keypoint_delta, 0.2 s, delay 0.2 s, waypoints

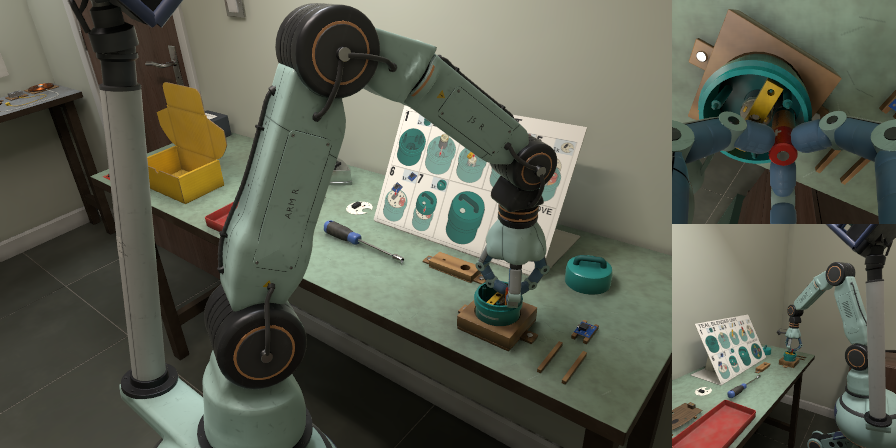R 236 612 773, -1 100 0, 74 1 -68, 15, tips 0 -16 132, 13 7 132, -14 7 132. Base. Camera 687, -5 50 87, 99 10 0

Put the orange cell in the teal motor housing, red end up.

R500488500495500505506500495t500496500i503502500m497502500 B500500500
